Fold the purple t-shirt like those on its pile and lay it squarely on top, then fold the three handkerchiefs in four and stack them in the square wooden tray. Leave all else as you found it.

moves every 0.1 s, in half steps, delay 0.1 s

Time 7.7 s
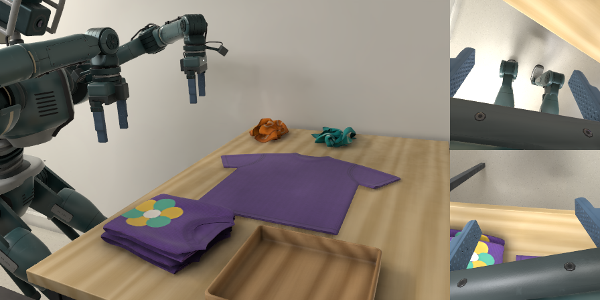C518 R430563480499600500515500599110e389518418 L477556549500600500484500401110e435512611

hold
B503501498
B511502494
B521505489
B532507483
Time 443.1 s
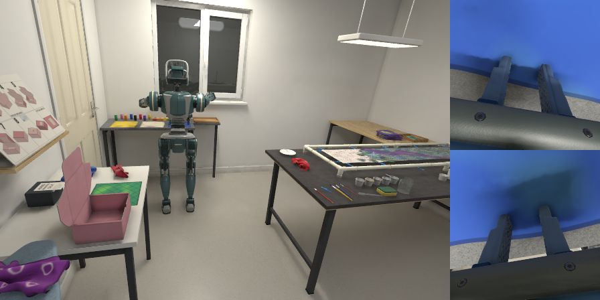C521 R404677905500600499477501597033e468589884 L356676894501600500523500403032e296612849

hold
R499504504
L500506500500500500500
R499504504502500501494 L500506500500500500494
hold
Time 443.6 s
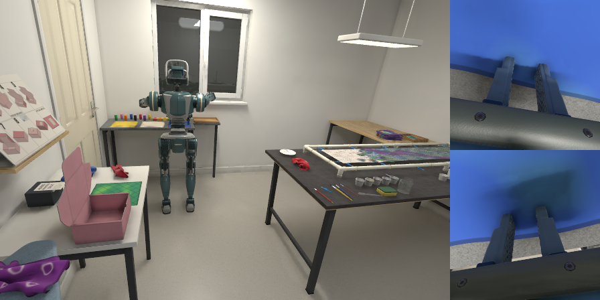C521 R404677905500600500477500597022e468589884 L355676895500600500523500403023e296612849

hold
hold
R500504503500500500493 L499506502500500500494
hold
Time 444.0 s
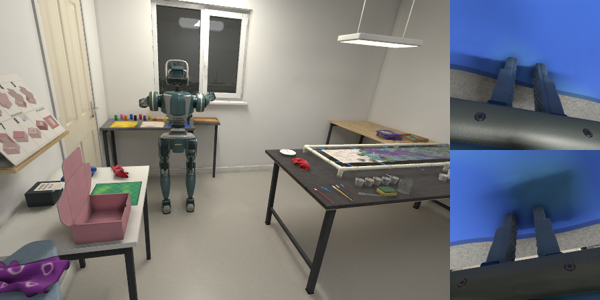C521 R404677905500600500477500597017e468589884 L355676894500600500523500403017e296612849

hold
hold
R500502503500500500494 L499504502500500500493
hold
R499500502502500501494 L500502500500500500493
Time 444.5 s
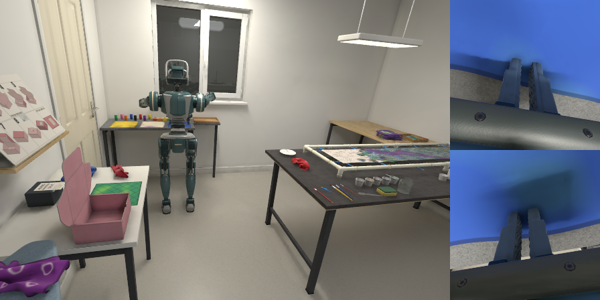C521 R404677905500600499477501597006e468589884 L355676895501600500523500403007e296612849

hold
hold
hold
hold
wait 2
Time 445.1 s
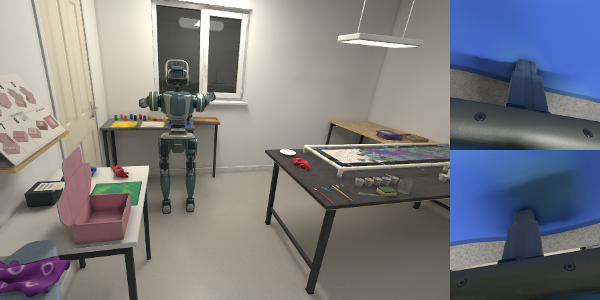C521 R404677905500600500477500597000e469589884 L355676895500600500523500403000e296612849

hold
R500482500500500500510 L500484500500500500510
R500462500500500500513 L500466500500500500513
R500452500 L499454502
R501452498498500499508 L500452500500500500509
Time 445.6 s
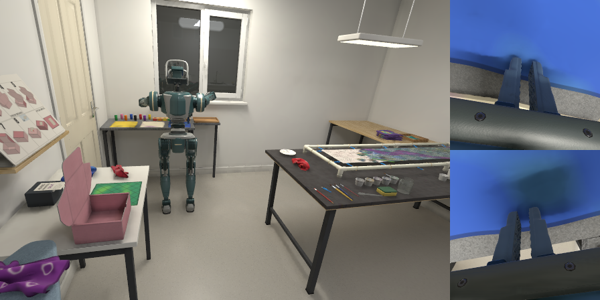C521 R404670905500600500477500597013e470586883 L355670895500600500523500403013e295609849

R500450500 L500450500
R500448500501498498503 L500448500502498501503
R500446500505492496500 L500446500507486498500
R501442498509484492500e495458494 L500444500511476496500
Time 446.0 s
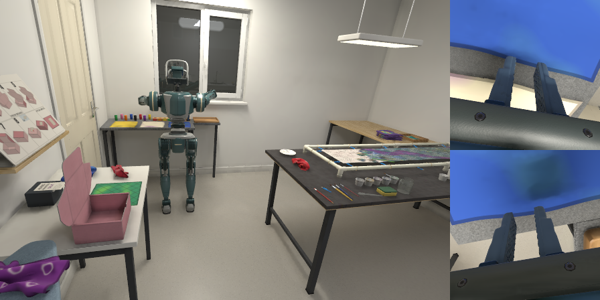C521 R404659905501600501475499597023e471580882 L355659895501600502527502404023e294604849

R501440498510480490500 L498442499513470493500
R501440498511480489505 L497440500515468494505
R501438498511478489500 L496438499515468494500e481472488
R501438498510478490503 L495438496515470494503e483468489
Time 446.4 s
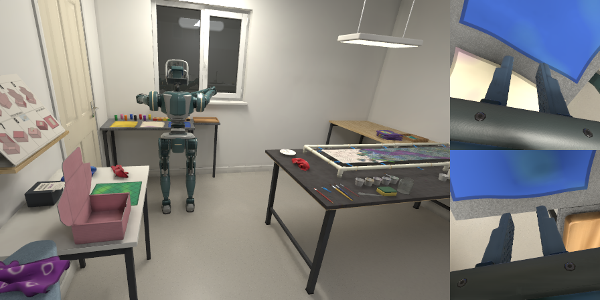C521 R404646905508599510460494591028e470571880 L355646894503599513548510413028e290599846

R504436498510480490500 L492436497515468494500
R505436496510480490500 L494436495513468493500
R504430498513480490500 L492432497513470493500
R504432498511480489505 L491432495515470494505
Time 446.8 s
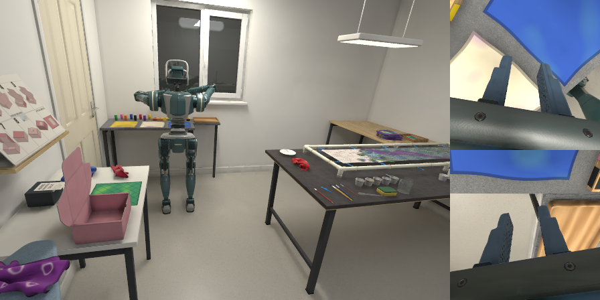C521 R405633905512598519448490585031e470566878 L353633894504597524565515426031e287595844

R504428498511478489500 L489428494515468494500
R505428496510478490503e503458477 L489428494515468494503
R508426496510480490500 L488426493515470494500
R508424496510480490500 L489424491515470494500
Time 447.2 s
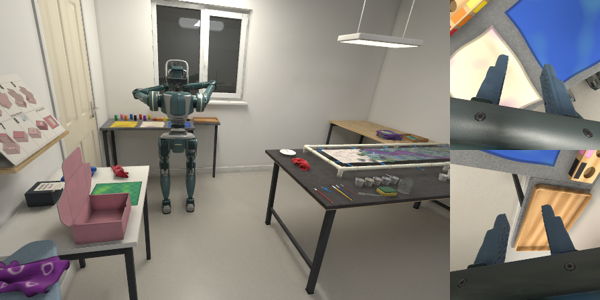C521 R406616904516594530433488573039e471555873 L351616892501593536583519447039e284587842

R508422496511480489500 L486422492513468493500e496458489
R508422496511480489505 L486422492513468493505e500454490
R506420495512480491500 L485420491515470494500e498450486
R508418496512480491503 L483418492515470494500e499438479
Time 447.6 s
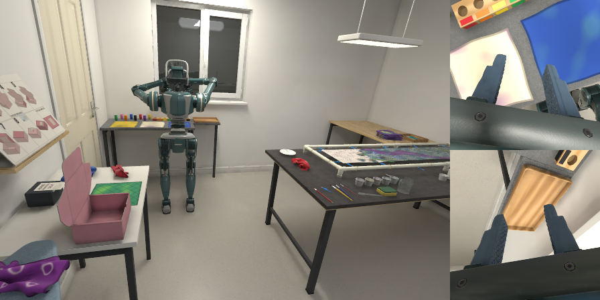C521 R408599903517590540421487561044e473548868 L348599890496589546593519470044e284577839

R509416495511480489500 L483416492515470494500e500426470
R509414495511480489500 L482414491515468494505e503426467
R509414495510480490500 L481412488515468494500e507426462
R511412496510480490505 L481410488515470494503e509428459
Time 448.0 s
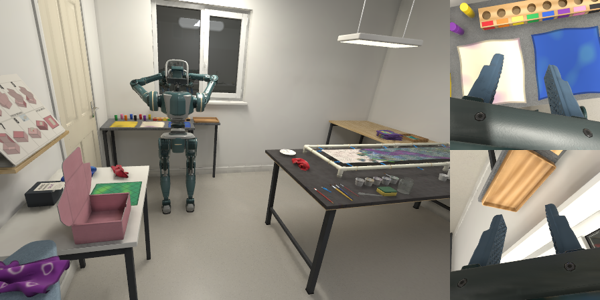C521 R410580902516585550412489547047e474543862 L344581888488584554598517495049e285561832

R511408493513478490500 L480406490515470494500e513430457
R511406493513478490503 L479406488515468494500e517432455
R512406494510480490500 L480406487515468494500e522430449
R512404494510480490500 L480402487515470494505e526430444
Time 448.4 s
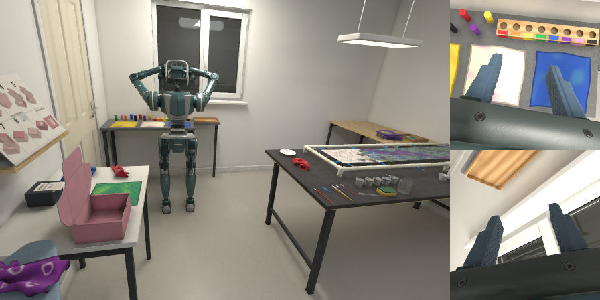C521 R412560901514579559405493531055e476538856 L339561886479578559597511520052e288546822

R511402493513480490500 L477400487515470494500e528442454
R511400493513480490505 L475398486515470494503e532454469
R512400494511480489500 L473398486515468494500e534462479
R514404495510482490500 L477404487513470493500e536466483
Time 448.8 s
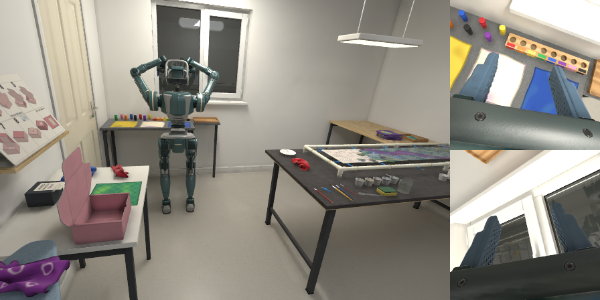C521 R414539900510573568401498516060e475533850 L334539883469573561591503542060e295535815

R508438496508488493500 L486438492508482496500
hold
L498500503
hold
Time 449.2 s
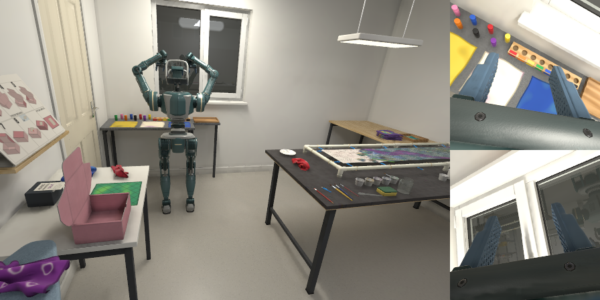C521 R415531899508571570401500511060e474531848 L333531882465571561587500550060e299533813

hold
hold
hold
L501502498
